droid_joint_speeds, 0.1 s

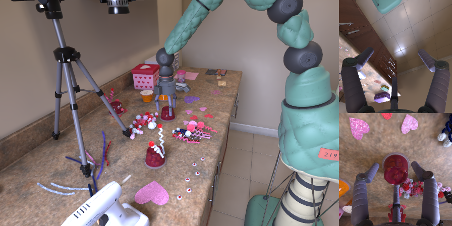R joints 79 9 24 89 -6 38 -24, 121 -680 43, 0 1 -100, 78 63 0, 80. L joints -34 29 8 83 -17 72 41, 492 -64 291, 0 0 -100, 0 100 0, 102. Torso joints 295. Camera 877 -346 482, -80 -35 -48, -38 93 -4

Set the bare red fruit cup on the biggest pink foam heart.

[0.00, 0.00, 0.01, 0.00, 0.00, -0.02, 0.00, 0.22, 0.00, 0.00, 0.00, 0.00, 0.00, 0.00, 0.00, 0.00, 0.000]
